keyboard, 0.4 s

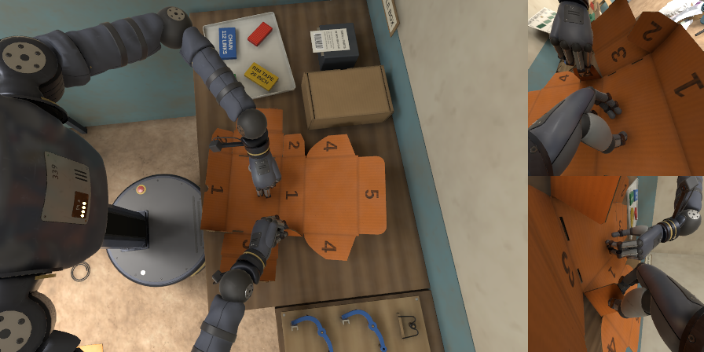R 55 838 45, 71 69 12, -16 -1 99, 0, tips 15 41 124, 21 54 126, 8 53 125, -10 43 56, -22 42 51. L -8 885 190, 2 100 1, -28 -1 96, 32, tips 14 -23 124, 23 -70 125, 6 -69 125, -10 -40 66, -22 -39 59. Base. Camera 902, 0 97 23, 100 0 0

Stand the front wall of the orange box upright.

R> a14 f13 s2 middle 0 1 1 L> x1 thumb 1 0 0 index 1 1 1
